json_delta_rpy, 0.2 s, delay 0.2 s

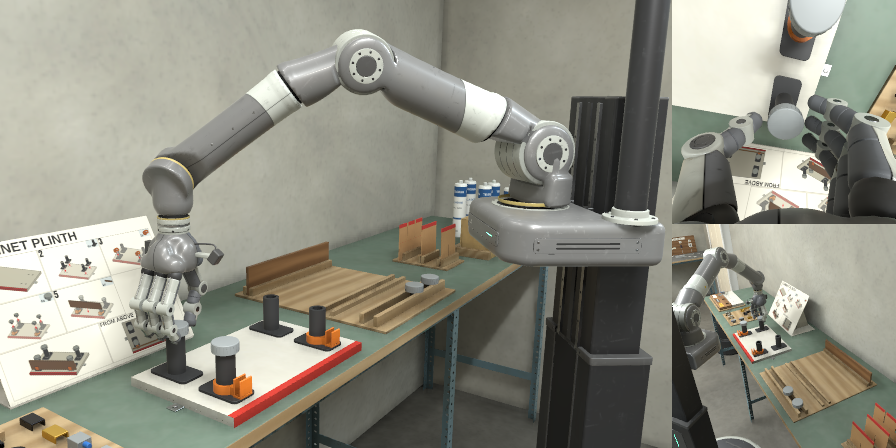R 749 65 114, 1 2 -100, 47 88 2, 58, tips 0 -42 176, 30 39 178, 0 39 178, -30 39 178. Base. Camera 512 1193 535, -5 -98 -20, -100 5 1

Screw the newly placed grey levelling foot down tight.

{"arm": {"position": {"x": 1.2, "y": -0.3, "z": -0.4}, "rotation": {"roll": -0.1, "pitch": 0.0, "yaw": 24.0}}}
